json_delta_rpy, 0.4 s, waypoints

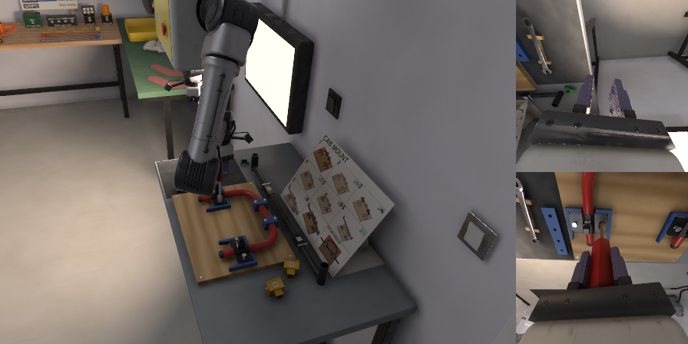R 52 -96 191, 0 0 -100, 21 -98 0, 29. L 62 321 207, 0 -1 -100, 26 96 -1, 28. Base. Camera -266 -1189 993, 31 75 -58, 94 -35 6

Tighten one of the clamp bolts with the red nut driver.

{"right": {"position": {"x": 2.6, "y": 1.2, "z": 10.0}, "rotation": {"roll": 0.2, "pitch": 0.4, "yaw": -35.4}, "grip": 0.00}, "left": {"position": {"x": -0.1, "y": 0.2, "z": 0.6}, "rotation": {"roll": 0.0, "pitch": -0.1, "yaw": 0.0}}, "base": {"forward": 0.1, "left": 0.4, "turn_left": 0.0}}
